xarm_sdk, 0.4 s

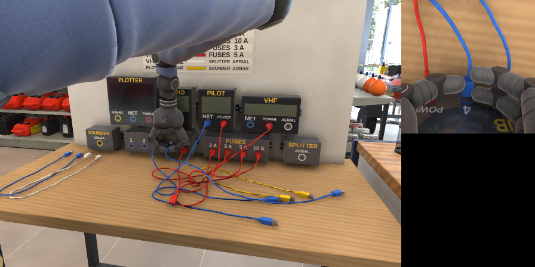R 870 -140 43, 12 8 -99, -8 99 7, 6, tips 0 -15 159, 15 11 159, -15 16 161. Base. Camera -102 -538 413, 93 26 -28, 27 -96 0
arm.set_servo_cartesian([870.0, -139.9, 43.3, 175.9, 7.2, -175.9])
arm.set_gripper_position(36)
arm.move_thumb(0.0, -15.5, 159.0)
arm.move_index(15.2, 11.3, 159.0)
arm.move_middle(-15.2, 15.7, 161.2)
base.move(0.0, 0.0, 0.0)

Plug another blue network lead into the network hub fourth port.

arm.set_servo_cartesian([882.5, -140.7, 40.0, 175.0, 7.1, -174.7])
arm.set_gripper_position(0)
arm.move_thumb(0.0, 6.9, 142.4)
arm.move_index(15.2, -7.8, 147.9)
arm.move_middle(-15.2, -7.4, 147.9)
base.move(0.2, 0.0, 0.0)
